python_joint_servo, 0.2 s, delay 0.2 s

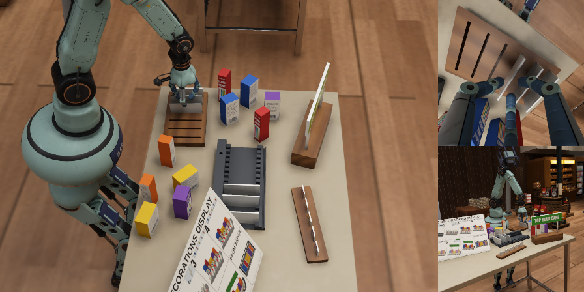R joints -25 11 135 -7 28 -62, 289 139 84, 0 0 -100, -4 100 0, 28, tips 0 -22 147, 19 11 147, -19 11 146. Torso joints 281. Base. Camera 537 -1206 1389, -7 65 -75, 100 7 -2
arm.servo_j([-0.430, 0.185, 2.354, -0.115, 0.488, -1.078])
arm.gripper.move(0.028)
arm.move_thumb(0.000, -0.022, 0.147)
arm.move_index(0.019, 0.011, 0.147)
arm.move_middle(-0.019, 0.011, 0.146)
torso.move(0.281)
base.move(0.000, 0.000, 0.000)

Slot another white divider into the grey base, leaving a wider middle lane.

arm.servo_j([-0.428, 0.254, 2.360, -0.134, 0.411, -1.068])
